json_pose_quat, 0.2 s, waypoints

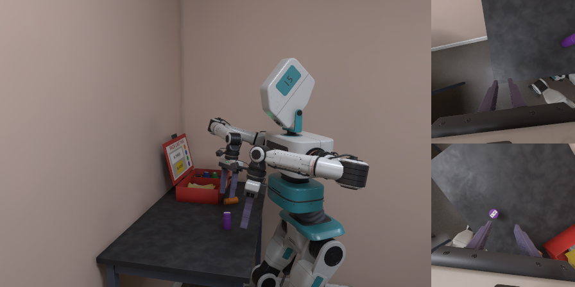R 360 -66 158, 13 4 -99, 29 -96 0, 64. L 417 285 172, 20 -2 -98, -50 -86 -9, 29. Base. Camera 836 1263 669, -29 -94 -19, -95 30 0
{"right": {"position": [0.360, -0.066, 0.158], "rotation": [0.008, -0.987, -0.148, -0.065], "gripper": 0.064}, "left": {"position": [0.417, 0.285, 0.172], "rotation": [0.018, -0.959, 0.264, -0.101], "gripper": 0.029}, "base": [0.000, 0.000, 0.000]}

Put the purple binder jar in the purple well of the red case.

{"right": {"position": [0.367, -0.027, 0.148], "rotation": [0.018, -0.982, -0.171, -0.082]}, "left": {"rotation": [0.017, -0.959, 0.264, -0.101]}}
